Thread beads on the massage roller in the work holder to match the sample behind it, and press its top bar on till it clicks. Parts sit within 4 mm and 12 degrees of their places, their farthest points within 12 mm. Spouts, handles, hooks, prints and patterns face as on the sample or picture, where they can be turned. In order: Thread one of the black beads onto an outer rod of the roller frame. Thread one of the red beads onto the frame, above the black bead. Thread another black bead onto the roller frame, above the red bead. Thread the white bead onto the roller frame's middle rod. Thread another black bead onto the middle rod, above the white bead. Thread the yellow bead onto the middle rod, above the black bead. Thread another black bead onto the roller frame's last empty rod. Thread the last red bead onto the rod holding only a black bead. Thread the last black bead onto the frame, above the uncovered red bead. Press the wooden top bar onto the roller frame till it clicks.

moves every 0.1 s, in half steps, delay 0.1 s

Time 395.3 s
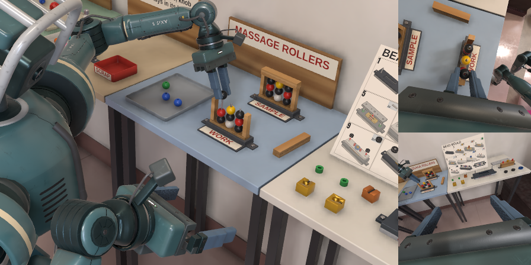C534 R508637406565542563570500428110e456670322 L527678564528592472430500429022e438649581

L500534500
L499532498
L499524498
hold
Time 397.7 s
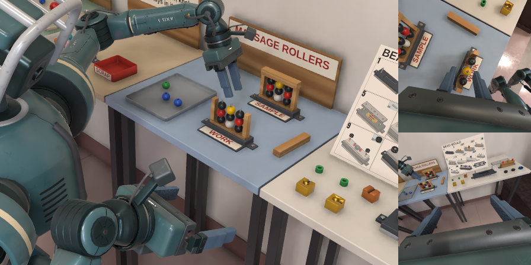C534 R508637406565542563570500428110e456670322 L536674560535592481453500412038e444643581

L543500485502460499500
L541498484499460498500
L541498484499460498500
L542498485502460499500
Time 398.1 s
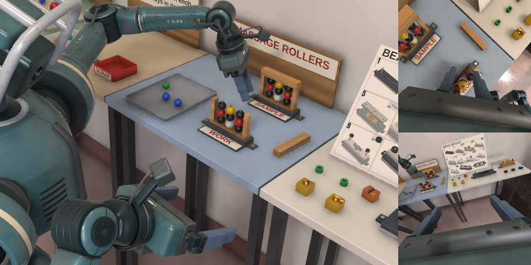C534 R508637406565542563570500428110e456670322 L545674557539592491479500402038e450636579

L543498485502460499500e541472484
L541498484501460497500
L541500484501462497500
L542498485501462497500
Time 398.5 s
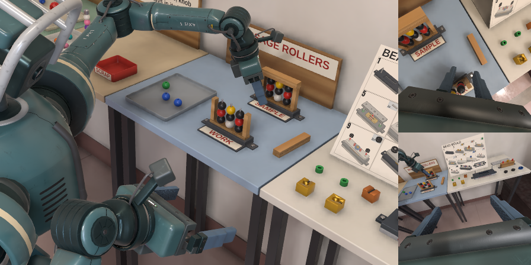C534 R508637406565542563570500428110e456670322 L553674553540592503507500400038e459630575

L542498485500460500500
L541498484499460498500e550460463
L541498484501460497500e550460458
L542496485501460497500
